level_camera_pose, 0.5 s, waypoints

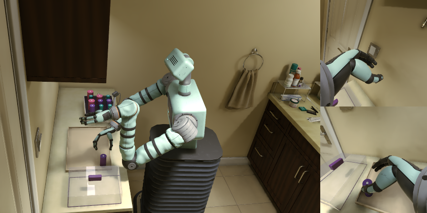R -143 1052 1201, 8 69 -72, -99 -1 -12, 58, tips 12 4 104, 17 74 105, 3 74 106. L -220 802 1103, -92 33 21, 26 10 96, 31, tips 13 -17 104, 18 -61 105, 4 -61 105. Base. Camera 2013, 8 53 84, 99 -14 0
R464763550508569428401499488058t500500500i500500500m500500500 L445700526408533521526510596031t500500500i500500500m500500500 B500500500

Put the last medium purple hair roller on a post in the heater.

R464767550509568427401500488058 L445700526408533521526511596031
